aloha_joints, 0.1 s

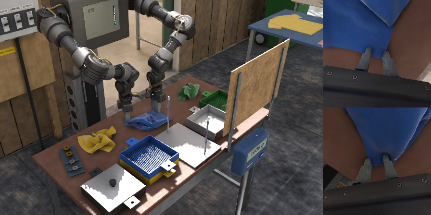R joints 74 7 -117 104 -65 -22 126, 373 -74 15, 1 0 -100, 87 -50 0, 29. L joints 81 7 -126 99 -55 -14 90, 418 96 15, 0 0 -100, -100 0 0, 29. Torso joints 828. Base. Camera 1512 -998 1049, -58 60 -55, 72 70 1
[1.417, 0.127, -2.200, 1.735, -0.954, -0.249, 1.573, 0.26, 1.297, 0.126, -2.047, 1.821, -1.131, -0.392, 2.197, 0.26, 0.828, 0.000, 0.000, 0.000]

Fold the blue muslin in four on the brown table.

[1.411, 0.126, -2.202, 1.726, -0.950, -0.250, 1.566, 0.26, 1.292, 0.126, -2.049, 1.815, -1.127, -0.395, 2.192, 0.26, 0.828, 0.000, 0.000, -0.001]
